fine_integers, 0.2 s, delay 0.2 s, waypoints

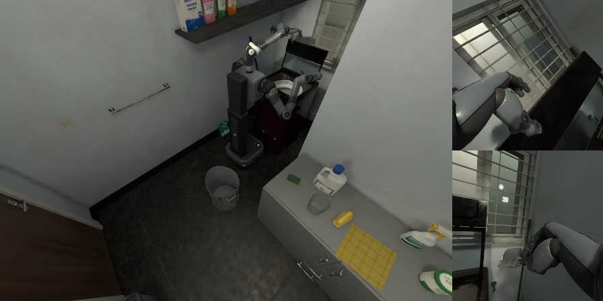R 547 -413 333, 71 15 -69, 62 -60 51, 0, tips 17 37 123, 23 46 121, 6 57 124, -14 42 56. L 763 8 511, 44 -24 -87, -75 43 -50, 71, tips 17 -3 124, 28 -91 125, 6 -91 125, -17 -91 121. Base. Camera -1087 -1054 1301, 36 49 -79, 75 -66 -8
54720,-41347,33339,23806,12756,11205,0,1706,3733,12276,2342,4555,12059,560,5669,12364,-1352,4246,5649,76293,766,51072,-14124,24206,-6444,7146,1700,-305,12391,2757,-9086,12533,560,-9116,12514,-1655,-9105,12105,0,0,0

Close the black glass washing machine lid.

54787,-41345,33265,23749,12789,11202,0,2384,7754,9868,2255,3315,11253,560,2867,10362,-1352,4246,5649,80264,1759,50025,-13512,24084,-7249,7709,1705,45,12373,2751,-9361,12516,560,-9416,12499,-1654,-9394,12087,5,0,-6
